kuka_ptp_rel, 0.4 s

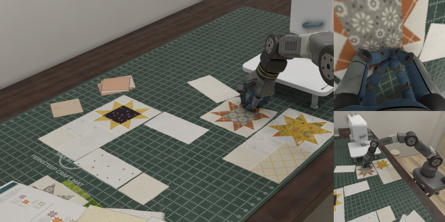R joints 28 50 62 14 46 18, 555 -241 16, 42 -3 -91, 53 -81 27, 3, tips 0 -9 123, 8 0 125, 0 8 124, -8 0 123. Torso joints 182. Camera -225 898 807, 60 -62 -50, -74 -67 -5

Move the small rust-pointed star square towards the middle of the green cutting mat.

PTP_REL {A1 -0.28, A2 1.42, A3 -3.67, A4 -0.63, A5 2.12, A6 1.07}
GRIP(43.6)
SET_thumb({thumb_x 0.0, thumb_y -27.4, thumb_z 3.0})
SET_index({index_x 35.8, index_y 0.0, index_z 4.9})
SET_middle({middle_x 0.0, middle_y 34.0, middle_z 5.3})
SET_ring({ring_x -30.6, ring_y 0.0, ring_z 4.8})
